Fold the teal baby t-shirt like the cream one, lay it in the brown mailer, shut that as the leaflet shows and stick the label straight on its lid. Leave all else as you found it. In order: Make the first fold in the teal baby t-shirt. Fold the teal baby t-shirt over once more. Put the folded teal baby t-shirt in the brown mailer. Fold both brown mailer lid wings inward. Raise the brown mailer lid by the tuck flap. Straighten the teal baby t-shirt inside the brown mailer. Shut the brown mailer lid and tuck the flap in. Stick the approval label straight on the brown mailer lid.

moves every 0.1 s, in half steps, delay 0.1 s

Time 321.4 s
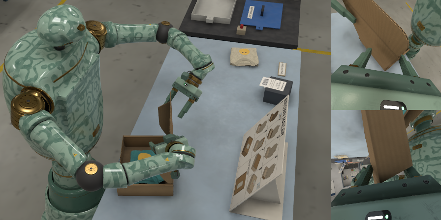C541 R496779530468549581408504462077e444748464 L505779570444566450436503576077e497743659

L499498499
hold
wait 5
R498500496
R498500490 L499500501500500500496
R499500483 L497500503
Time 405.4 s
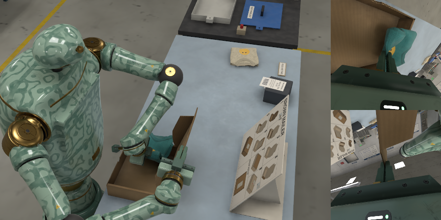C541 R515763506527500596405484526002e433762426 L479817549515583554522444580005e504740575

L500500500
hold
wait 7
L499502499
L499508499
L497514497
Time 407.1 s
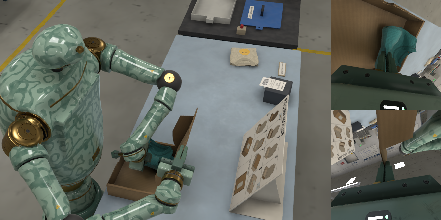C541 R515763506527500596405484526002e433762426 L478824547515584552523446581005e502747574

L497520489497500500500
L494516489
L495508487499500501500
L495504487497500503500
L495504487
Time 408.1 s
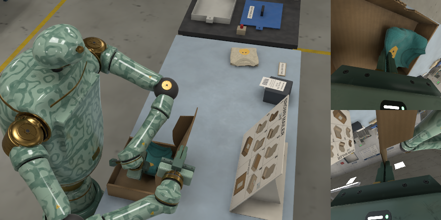C541 R515763506527500596405484526002e433762426 L476829539514586549523449583005e499751569

L494502480497500500500
L494502480497500500500
L494500483496500502500
L494500483e494510495
L494500483
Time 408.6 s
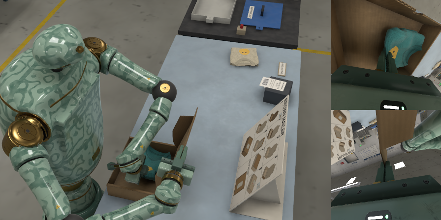C541 R515763506527500596405484526002e433762426 L474829534513587547524452584005e498752567

L495500482497500500500
L494500480496500502500
L494500480496500502500
L494500480496500502500
L492500482496500502500
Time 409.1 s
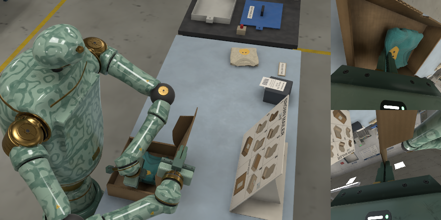C541 R515763506527500596405484526002e433762426 L473829529512589544524454586005e496753564

L494500483496500502500
L494500483
L495500485497500500500
L495500487496500502500
L497500492
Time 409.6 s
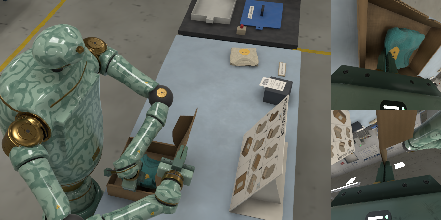C541 R515763506527500596405484526002e433762426 L472830525511590541525457587005e495754562

L498500496
L500500497499500499500
L499500499
hold
hold
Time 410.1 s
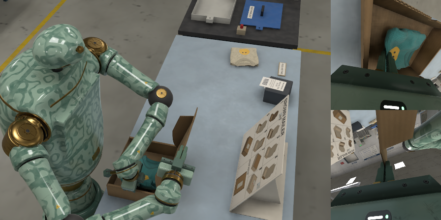C541 R515763506527500596405484526002e433762426 L472830524512591541524458587005e494754562

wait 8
L500498500500500500510
L500498500500500500504
L499498501500500500505
L500498503
L502498504500500500511
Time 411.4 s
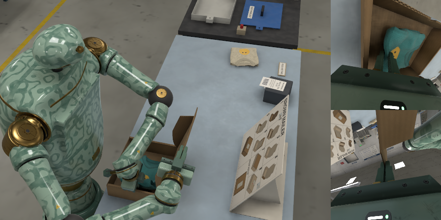C541 R515763506527500596405484526002e433762426 L472830524512591541524458587016e495754562

L500496503
L499496501
L499492499
L498490496
L497486492
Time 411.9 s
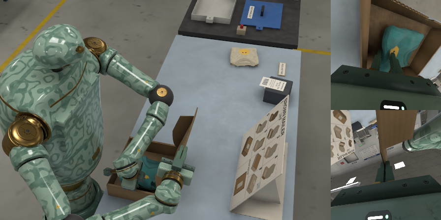C541 R515763506527500596405484526002e433762426 L472828524511591541525458587024e495753562

L495482487
L494476486e497490489
L495474485
L495474487
L495474490
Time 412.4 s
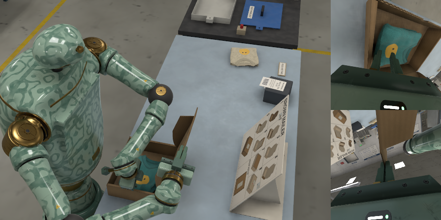C541 R515763506527500596405484526002e433762426 L471822520512591541524458587024e494749559

L497472500
L500470508496500502500
L502466521492500503500
L504464534489500503500
L506462544486500503500e533482564
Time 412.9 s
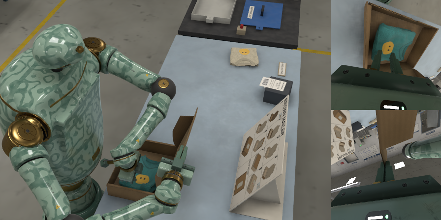C541 R515763506527500596405484526002e433762426 L471814524510593535525463589024e499743564

L506462549485500505497
L507464554483500506500
L509466558483500506500
L509472558482500505500
L510478556482500505497e512508602
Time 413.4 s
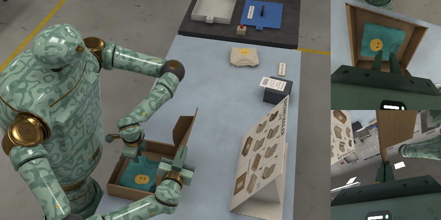C541 R515763506527500596405484526002e433762426 L473805538506598519527480594021e507739588

L512484555483500506500
L513488553483500506500
L514490552483500506500
L514490555482500505496
L517490557482500505500
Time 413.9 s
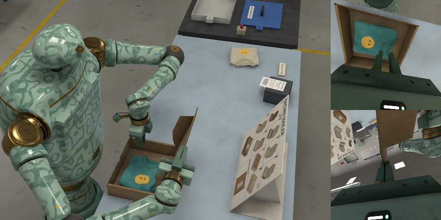C541 R515763506527500596405484526002e433762426 L476801552500600502528498596014e505743617

L517492560482500505500
L516494559482500505500
L519496556485500505496
L517498538490500505500
L508498515
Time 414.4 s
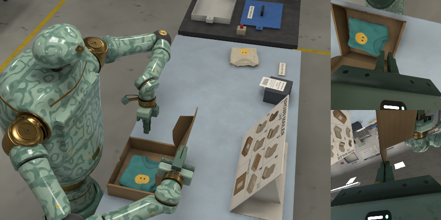C541 R515763506527500596405484526002e433762426 L480800566496599487527514595010e491743645

hold
hold
hold
L503500503500500500497
L507502507
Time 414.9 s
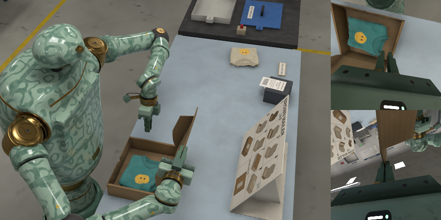C541 R515763506527500596405484526002e433762426 L481800567495599487527514595008e491743646

L516502512501498499500
L522502518504498498497
L525502520506500497500
L529502522506500497500
L531502526506500497500
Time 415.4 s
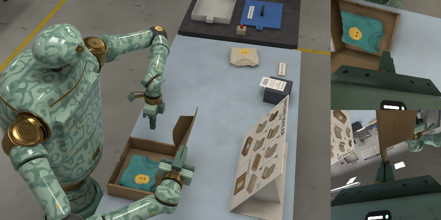C541 R515763506527500596405484526002e433762426 L487800571497599490527511596000e489741649

L532502527506500497500
L532502527501498499500
R497500500 L535502530496496502500
R492498503498500496500 L538502536490496505500
R482498505497500492500 L541502541487496505500
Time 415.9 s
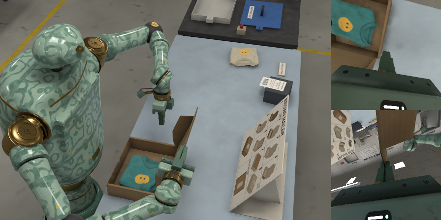C541 R514763506527500596405485527002e433762425 L496801579496599488525512596000e482739655

R471496508495500487500 L542502543486494503500
R459496511494500480500 L544502541486494503500
R449496513494500475500 L542502537485494505500
R441498516492498471500 L538502533485496505500
R437498518491498469500 L529502525487496505500
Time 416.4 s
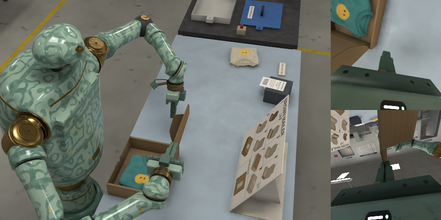C541 R504761509528500596404506527002e425763422 L507802589493596474519527594000e473737663

R437500518491498469500 L523500513490496505500
R438500516491498469500 L514500502492496503500
R442502515491500469500 L511500497493496502500
R445504514491500469500 L507500496493496502500
R445506514491498469500 L505498494493496504500
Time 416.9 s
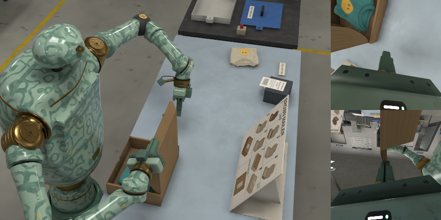C541 R488761513528500596410536526002e415765418 L511802591491594466515535593000e472736664

R444512516491498469500 L505498494493496504500
R441520516490498466500 L507500493492496503500
R440526517489498465500 L505500494493496502500
R440532517489498465500 L505500494494496503500
R444536516489498465500 L505500494494498503500
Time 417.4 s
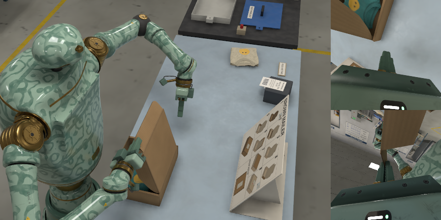C541 R472765518528500596427565521002e404768417 L513802589489591460510541591000e473737664

R447540516490498466500 L505500494494498503500
R451540514491500469500 L504498496494498503500
R456536511492500473500 L504498496494498503500
R461530510492500476500 L503500497496498502500
R468526508494500480500 L503500497
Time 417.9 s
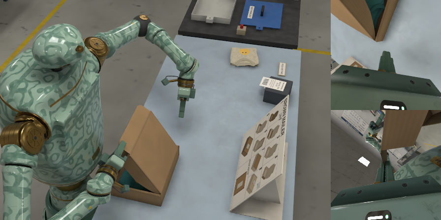C541 R459773522527500596448584515002e392772418 L514802588488589456508546589000e473737663

R476520505495500487500 L501500499499498501500
R483512503497500492500
hold
R497502500499498499500
hold
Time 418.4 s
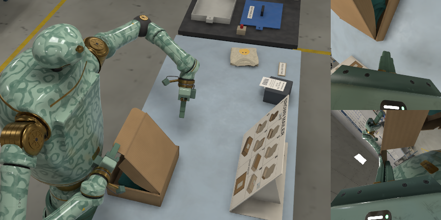C541 R456776523527500596455588513002e389773419 L514802588487588455507546588000e473738663

hold
hold
R499502501499500499500
R497506500497500497500
R496508502497500494500
R496512502497500494500
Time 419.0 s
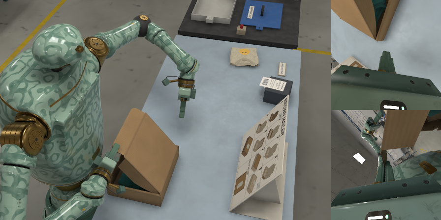C541 R455777523527500596457590512002e389773419 L514802588487588455507546588000e473738663

R496512502497500494500
R496512502497500494500
R496512502497500494500
R496514502497502494500
R494514500497502494500
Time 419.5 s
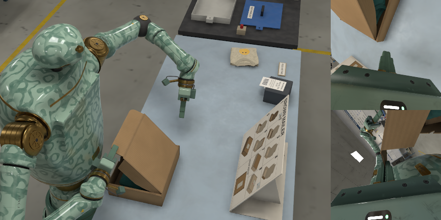C541 R454780523527500596463592510002e387775420 L514802588487588455507546588000e473738663

R494512500496500493500
R497512500496500493500
R497514500497502494500
R496514502497502494500
R497512500497500494500
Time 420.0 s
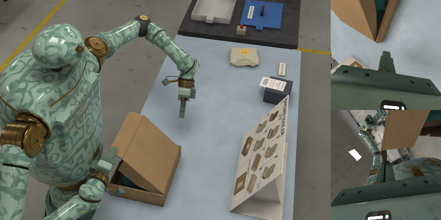C541 R452783524527500596470595508002e385776422 L514802588487588455507546588000e473738663

R497512500497500494500
R497514500497500494500
R497514500497502494500
R497512500497502494500
R497512500497500494500
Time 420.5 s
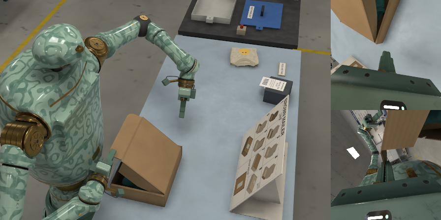C541 R451786524527500596475597507002e383777423 L514802588487588455507546588000e473738663

R497512500497500494500
R497512500497502494500
R497512500497502494500
R497512500497500494500
R497512500497500494500
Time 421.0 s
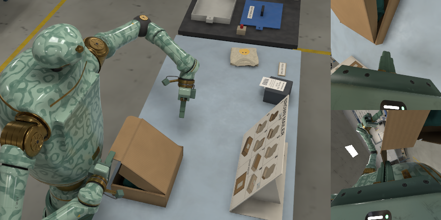C541 R450789524527500596481598505002e382778424 L514802588487588455507546588000e473738663

R497510500497500494500
R500506500
hold
hold
hold
hold
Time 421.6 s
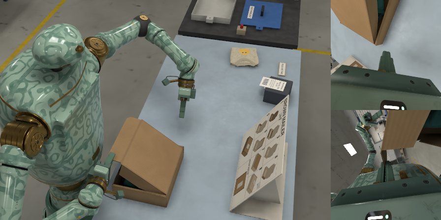C541 R450790524526500596483598504002e382779424 L514802588487588455507546588000e473738663

R499504499499502499500
R497508500
R499510501498502496500
R500512500497502494500
R500512500497500494500
R499512499497500494500
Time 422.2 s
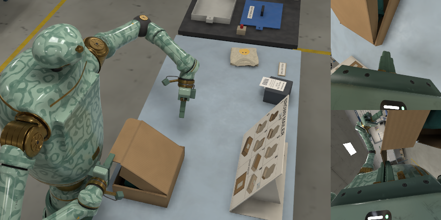C541 R450792524527500596487599503002e380780426 L514802588487588455507546588000e473738663

R497512500497502494500
R499512501498502496500
R500512500498502496500
R500512500497500494500
R499512499497500494500
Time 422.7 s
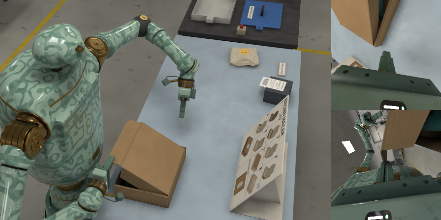C541 R449795525527500596492600502002e379782427 L514802588487588455507546588000e473738663

R499512499497500494500
R500512500497502494500
R499512501497502494500
R497512500497500494500
R499512499498500496500
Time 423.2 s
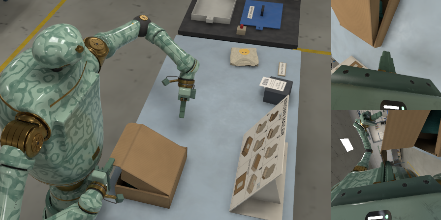C541 R449798525528500596498600500002e378783429 L514802588487588455507546588000e473738663

R500512500498500496500
R500512500498502493500
R499512501498502493500
R499512499497500494500
R499510499498500496500
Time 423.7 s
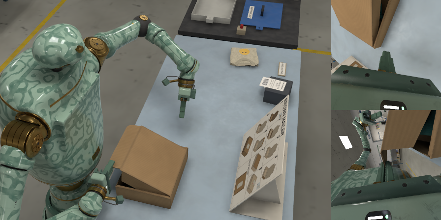C541 R449801525528500596504600499002e377784430 L514802588487588455507546588000e473738663

R500508500498500496500
R500506500
hold
hold
hold
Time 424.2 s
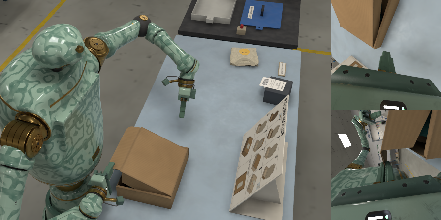C541 R449803525527500596506600498002e377785431 L514802588487588455507546588000e473738663

L498498493
L497500483501500499500
L495500473504500498500
L493500463507500498500
L491500454507500498500
L488500448508500497500
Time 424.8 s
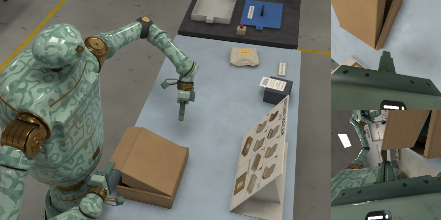C541 R449803525527500596506600498002e377785431 L513802581488590458507543590000e478740660

L487502444510500498500
L485502442510500498500
L486502445508500497500
L483502448506500497500
L480502448506500497500
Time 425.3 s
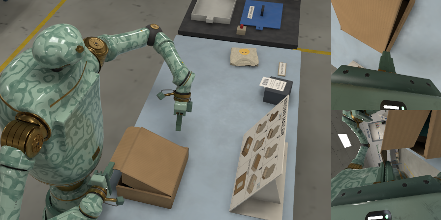C541 R449803525527500596506600498002e377785431 L510803567490593466508535593000e487743650

L479504450507500498500
L474508448507500498500
L469510446504500498500
L466512446504500498500
L466512449504500498500
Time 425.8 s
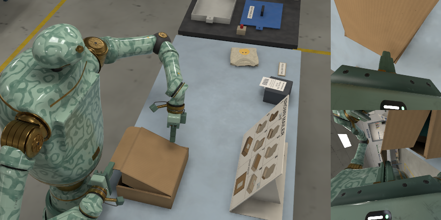C541 R449803525527500596506600498002e377785431 L503805553492595471509530595000e495747637

L470512456504500498500
L473510461504500498500
L481506471
L487504482
L493502493
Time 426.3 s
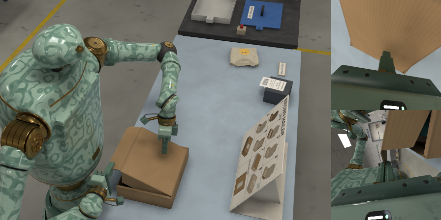C541 R449803525527500596506600498002e377785431 L497808542493596475509526596000e499750628

hold
L500500500
L500500500
hold
L500502500
L500506500
L499510501
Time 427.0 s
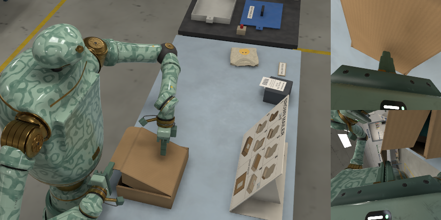C541 R449803525527500596506600498002e377785431 L496809542493596474509526596000e499750627

L499510501503500500500
L500510500
L500508500
L500510500
L500510500
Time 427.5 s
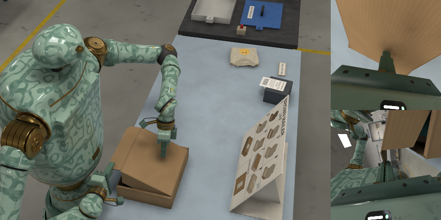C541 R449803525528500596506600498002e377785431 L496811542493597475509525596000e499751627

L497510500
L497508500
L500498500
L500498500
hold
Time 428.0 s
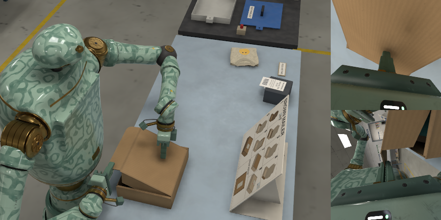C541 R449803525528500596506600498002e377785431 L496813542493597476509525596000e499752627

hold
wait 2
R500500500498500496500
R500502500497500492500
R500504500495500485500
R500506500494500480500
